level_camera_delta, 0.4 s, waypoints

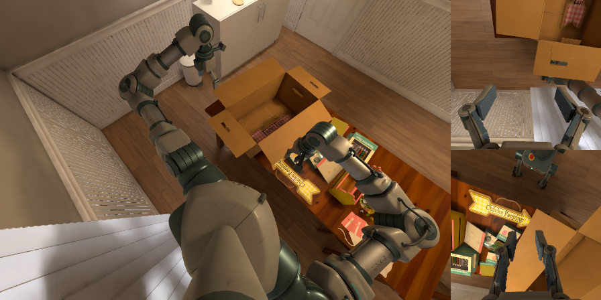R 301 643 217, 0 100 0, -91 0 42, 33. L -79 537 553, 0 100 1, 66 0 -75, 96. Base. Head 48 68. Camera 1015, 0 93 36, 100 0 0

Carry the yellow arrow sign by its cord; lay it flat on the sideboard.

R543584473501458500500 L500500500499500500500 B500501500
